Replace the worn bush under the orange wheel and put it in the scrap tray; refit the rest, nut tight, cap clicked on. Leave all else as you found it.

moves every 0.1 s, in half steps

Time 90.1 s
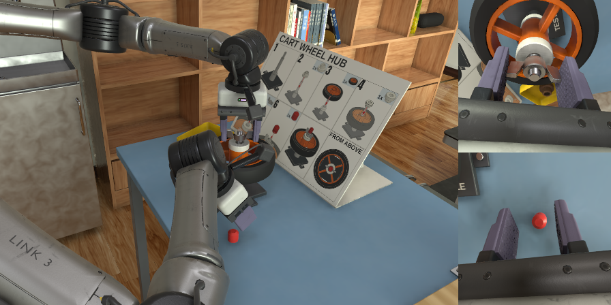C531 R507623401541586529557501418044e484587306 L507602440500600500400500500055e433556474

hold
hold
L502500500500498500513
hold
hold
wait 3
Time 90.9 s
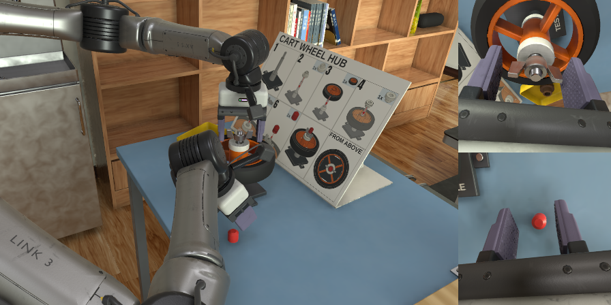C531 R507623401541586529557501418044e484587306 L507602440500600500400500500068e433556474

hold
L499500490
L500500478
L494500465
L486500460
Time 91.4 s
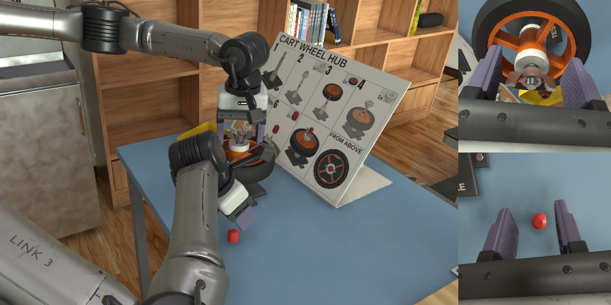C531 R507623401541586529557500418044e484587306 L507602436500600500400500499068e434557472

L470500463
L453500471
L445502488
L447502502
L455500525
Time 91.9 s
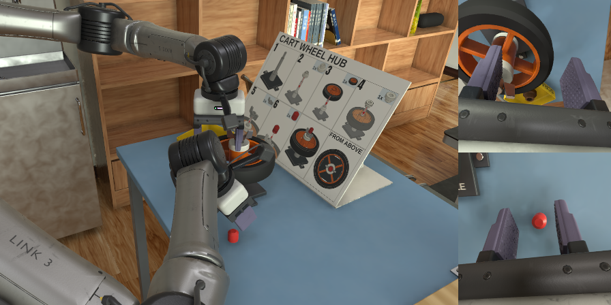C531 R507623401541586529557501418044e484587306 L496603430500600500400500499068e430559478

L465500544
R500500500 L479500562500500500500
L494500570
L512500572
L528500561
